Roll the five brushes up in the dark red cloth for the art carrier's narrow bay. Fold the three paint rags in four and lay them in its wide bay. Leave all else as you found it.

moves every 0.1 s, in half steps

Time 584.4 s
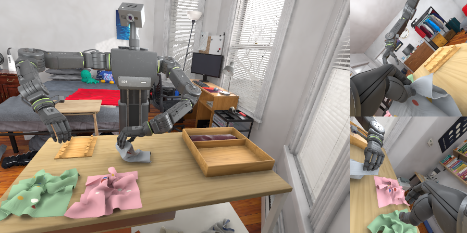C522 R408584384520597487581476447028t513519604i518560605m503560605r489560602l477562592e336528458 L452602410452586484584550519000t515467604i518454606m505456605r489461602l477460592e527560483

R526498509 L528498509 B500490500
R524498510 L522498508 B500492500
R522498508 L520498509 B500493500
R518498507 L516498507 B500494500
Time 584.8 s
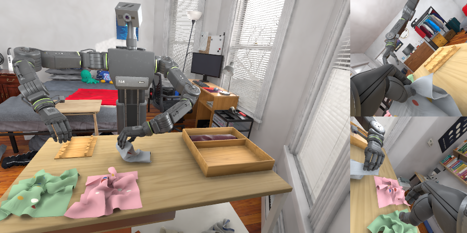C522 R408584385520597487581476447028t513519604i518560605m503560605r489560602l477562592e334527456 L452602410452586484584550519000t515467604i518454606m505456605r489461602l477460592e526560483

R511498506 L511498506 B500496500
R507498505
hold
hold
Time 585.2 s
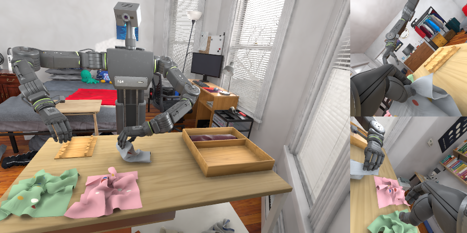C522 R409584385521597487581476447028t513519604i518560605m503560605r489560602l477562592e334527456 L453602410452586484584550519000t515467604i518454606m505456605r489461602l477460592e526560484

hold
hold
hold
R501500508500496500500t500494500i500506500m500506500r500506500l500506500 L498502502502500498500
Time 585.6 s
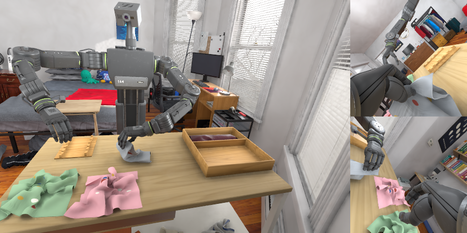C522 R409584385521597487581476447028t513519604i518560605m503560605r489560602l477562592e334527456 L453602410452586484584550519000t515467604i518454606m505456605r489461602l477460592e526560484

R503502514500492502500t500492500i500508500m500508500r500508500l500508500 L494504503501500494500
R500506522501486504500 L487512505504500487500
R500510531503480506500 L480516504505500483500
R499516541503474507500 L476522504506500479500
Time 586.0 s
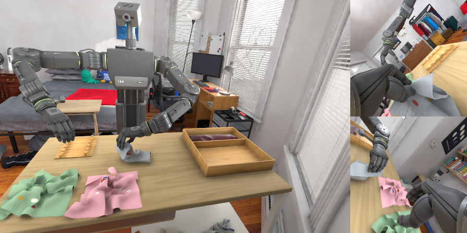C522 R409585387520597489585477452043t513512604i518567605m503567605r489568602l477569592e333528456 L451604410457589485587545520000t515467604i518454606m505456605r489461602l477460592e525558482

R501518547503468507500 L474524505508498476500
R499520551503466507500 L474524505507498474500
R500522553503464507500 L474526505507498474500
R499520551501464508500 L476524504508498476500
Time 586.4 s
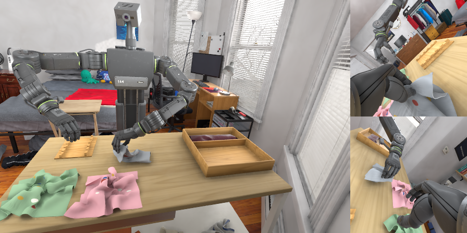C522 R408589395517598494593482468044t513511604i518567605m503567605r489568602l477569592e332531457 L447609410470595489592531522000t515467604i518454606m505456605r489461602l477460592e521554478

R501522549502466510500 L478524504508500478500
R505518548501468508500 L479524506509500480500
R507520548501468508500 L481526506509498480500
R507520548501468506500e507504495 L481526506509498480500e459480475
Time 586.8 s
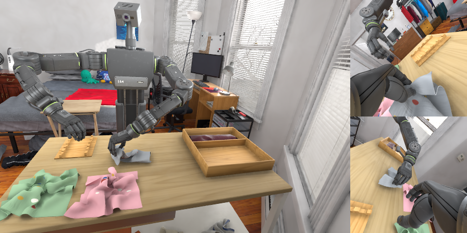C522 R409592403513599498598487487044t513511604i518567605m503567605r489568602l477569592e332532458 L444613411482598494595519524000t515467604i518454606m505456605r489461602l477460592e516551474

R507522550501468506500 L480524504507498480500
R510522551501468506500 L482522503505498481500
R509520549501468506500 L484518503505498483500
R510518545501470506500 L487516505503500485500
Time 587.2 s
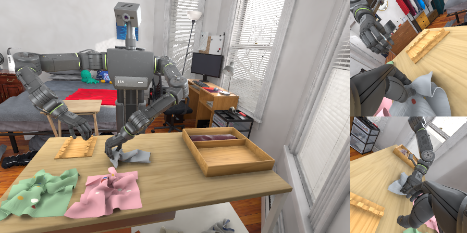C522 R410596411510599500599490505044t513511604i518567605m503567605r489568602l477569592e332533457 L441618411493600498596508526000t515467604i518454606m505456605r489462602l477460592e509548471

R510516541499474506500 L490514502504500487500
R508512531499480504500 L494512501502500489500
R506508523498486502500 L494508501
R503504514500492502500 L496504503501500496500
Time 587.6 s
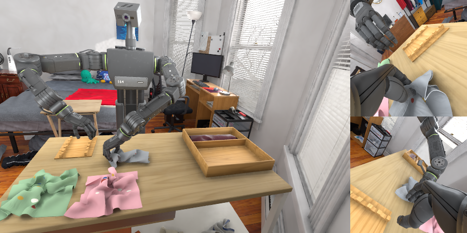C522 R410599416507600501598493518044t513511604i518567605m503567605r489568602l477569592e333534456 L440620411499600500597501526000t515467604i518455606m505456605r489461602l477460592e505548469

L499502504
hold
R503498504
hold
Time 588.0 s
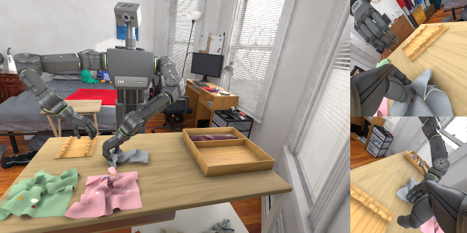C522 R411599417507600501598493519044t513511604i518567605m503567605r489568602l477569592e333534456 L439620411500600500597500526000t515467604i518455606m505456605r489461602l477460592e504548469

hold
Lt503466480i498523489m499509495r500498501l499497500
R500498502 Lt500486493i500503498m499495499r499490501l497489502
Lt498514501i500483500m500480501r500473501l498474501
Lt498525501i500476499m501477500r499470500l500474500
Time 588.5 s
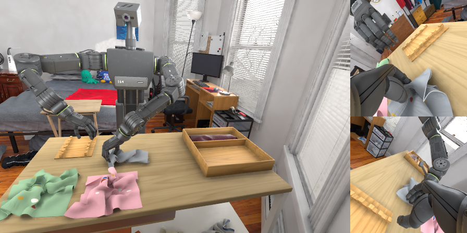C522 R411599417507600501598493519044t513511604i518567605m503567605r489568602l477569592e333534456 L439620411500600500597500526004t514467603i518450607m503449605r488450604l474449594e504548469

Lt499530501i499477498m501481500r500480499
Lt500517499i500487498m500489499r501491498l501490498
Lt500506499i500496499l502494499
Lm500498500
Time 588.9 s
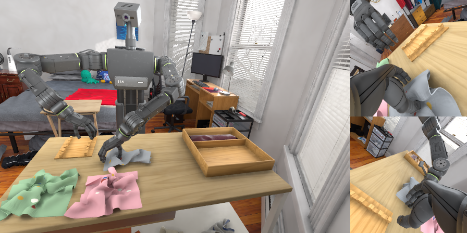C522 R411599417507600501598493519044t513511604i518567605m503567605r489568602l477569592e333534456 L439620411500600500597500526051t513493604i518429605m503429605r489430602l476429592e504548469

Lt500499500
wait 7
L500492502
L502482502
L504472499
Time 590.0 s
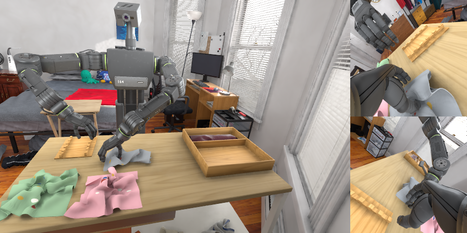C522 R411599417507600501598493519044t513511604i518567605m503567605r489568602l477569592e333534456 L439620411500600500597500526050t513492604i518429605m503429605r489429602l477427592e505547469

L504468499
L504468499
L504468497
L504468497
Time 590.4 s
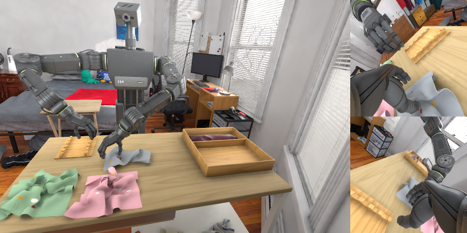C522 R411599417507600501598493519044t513511604i518567605m503567605r489568602l477569592e333534456 L440615411500600500597500526050t513492604i518429605m503429605r489429602l477427592e506544469

L504466499
L507468495
L516472485
L522478478e491494496
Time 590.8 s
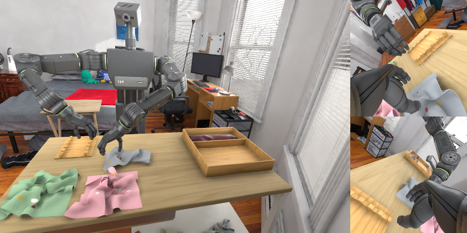C522 R411599417507600501598493519044t513511604i518567605m503567605r489568602l477569592e333534456 L441610409500600500597500526050t513492604i518429605m503429605r489429602l477427592e507542468

L527480473
L529480470
L529480470
L524484475
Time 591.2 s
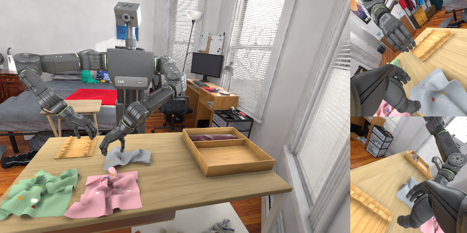C522 R411599417507600501598493519044t513511604i518567605m503567605r489568602l477569592e333534456 L445607404500600500597500525050t513492604i518429605m503429605r489429602l477427592e506541468

L516490487
hold
hold
hold
R515500505t500496500i500504500m500504500r500504500l500504500 L500500502t500501501m500499500r500499500l500499500
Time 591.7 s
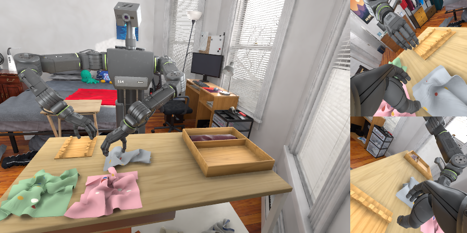C522 R411599417507600501598493519044t513511604i518567605m503567605r489568602l477569592e333534456 L447606402500600500597500526050t513492604i518429605m503429605r489429602l477427592e505541468

R530502509500498500500 L500500500
R552506515498494502500 L498504498t500501500
R566510518499494504500e544498465 L497508496l499499499
R575514521499492504500 L497510494
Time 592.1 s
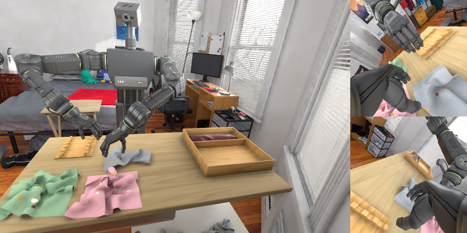C522 R417600418506600501598494521051t513508604i518571605m503571605r489572602l477573592e337534453 L446606401500600500597500526051t513493604i518429605m503428605r489429602l477426592e504542468

R575516521499494504500 L495512493
R568518518499494504500 L495512493
R560522517499496504500 L493514493l500498499
R554526516497496505500 L495514493l500498499
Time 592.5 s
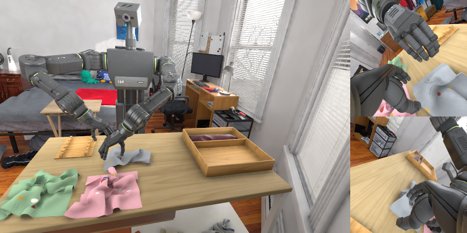C522 R428604421503600501597497524051t513507604i518571605m503571605r489572602l477573592e345535448 L446609400500600500597500526052t513493604i518429605m503428605r489428602l477428592e500544467

R550528515497498505500 L495514493l500498499
R541530513 L497512494
R530530509498500502500e534510486 L497512496l499497499
R518528507 L498510500
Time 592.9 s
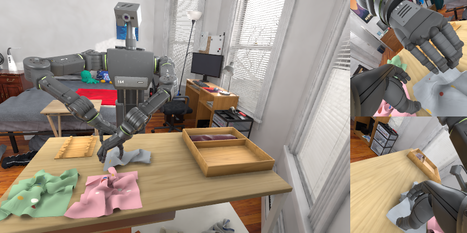C522 R435609422501600500597499525051t513507604i518571605m503571605r489572602l477573592e352537445 L445611398500600500597500525052t513493604i518429605m503428605r489428602l478429593e496547467

R509526504 L498508500
R505524503 L498506502
R502522502 L500506502l499497499
R498522502 L501506504
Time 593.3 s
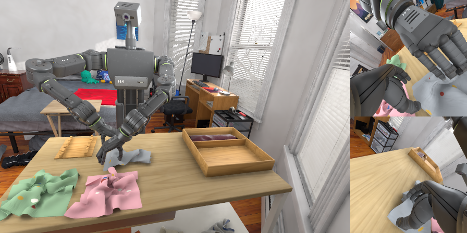C522 R436613423501600500597499525051t513507604i518571605m503571605r489572602l477573592e354539444 L444613398500600500597500525052t513493604i518429605m503428605r489428602l478429593e494548467

R494522503 L501506504
R490522502 L501506504
R486522501 L501506504
R484522501 L501504504
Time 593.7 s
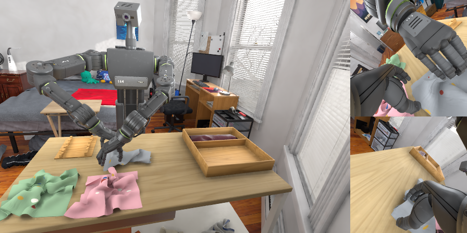C522 R435617423501600500597499525051t513507604i518571605m503571605r489572602l477573592e353541445 L444614397500600500597500526052t513493604i518429605m503428605r489428602l478429593e492549467

R482520501 L501504504
R486516501
R488512502 L501500504
R494506501500500502500
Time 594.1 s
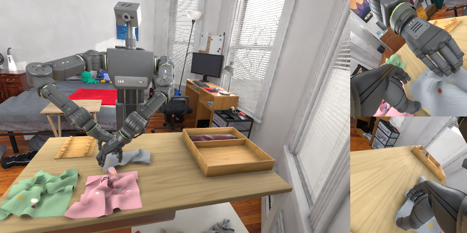C522 R432620422501600500597499525051t513507604i518571605m503571605r489572602l477573592e352543446 L444615397500600500597500526052t513493604i518429605m503428605r489428602l478429593e492549467

hold
hold
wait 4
L501498506
hold
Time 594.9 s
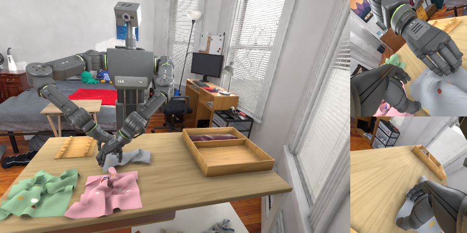C522 R432620422500600500597500526051t513507604i518571605m503571605r489572602l477573592e352543445 L444615397500600500597500526052t513493604i518429605m503428605r489428602l478429593e492549467

hold
hold
R502498502 L501500506
R504498501 L501504506
R506498501 L501512506
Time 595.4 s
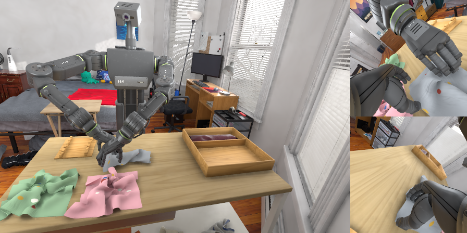C522 R432620422500600500597500525051t513507604i518571605m503571605r489572602l477573592e352543445 L444615398500600500597500526052t513493604i518429605m503428605r489428602l478429593e492549467

L499516508
L498520509
L498520509
R503500504 L499516508
